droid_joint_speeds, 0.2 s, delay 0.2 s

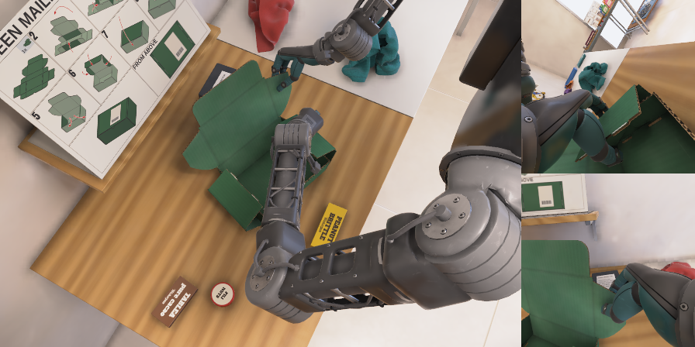R joints 66 52 -115 111 -8 -43 149, 486 -133 170, 19 56 -81, 94 -33 -1, 0, tips 15 40 123, 20 53 125, 5 51 123, -12 48 121. L joints 36 22 -84 88 49 -33 -45, 393 -79 76, 34 -9 -93, 20 98 -2, 69, tips 16 -8 125, 24 -95 125, 7 -88 126, -10 -40 67. Torso joints 553. Base. Camera 161 483 1138, 23 -36 -91, -88 -47 -4

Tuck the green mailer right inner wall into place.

[0.00, 0.01, 0.00, 0.00, -0.01, 0.01, 0.00, 1.00, 0.000, 0.000, 0.000, 0.000, 0.000, 0.000, 0.001, 0.007, 0.009, 0.000, 0.000, 0.000, 0.26, 0.17, 0.06, 0.41, 0.02, -0.61, 0.17, 0.91, 0.005, -0.066, -0.034, -0.004, 0.061, -0.015, -0.004, 0.054, -0.015, 0.000, 0.000, -0.012, 0.000, 0.000, 0.000, 0.00]
